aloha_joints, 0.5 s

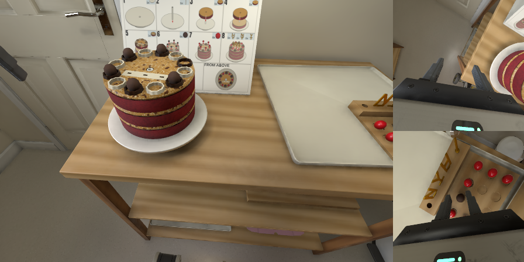R joints 109 72 -112 92 -111 74 69, 503 -497 62, 33 -34 -88, -71 -70 0, 34. L joints 126 86 -98 113 -87 104 41, 372 421 182, 25 7 -97, 26 -97 0, 68. Torso joints 345. Base. Camera 118 9 356, 66 8 -74, 11 -99 0
[2.195, 1.500, -1.707, 1.966, -1.518, 1.808, 0.716, 0.62, 1.901, 1.261, -1.962, 1.608, -1.932, 1.290, 1.198, 0.31, 0.345, 0.000, 0.000, 0.000]

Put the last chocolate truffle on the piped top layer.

[2.195, 1.500, -1.707, 1.966, -1.518, 1.808, 0.716, 0.62, 1.828, 1.254, -1.979, 1.604, -1.967, 1.215, 1.242, 0.18, 0.345, 0.000, 0.000, 0.000]
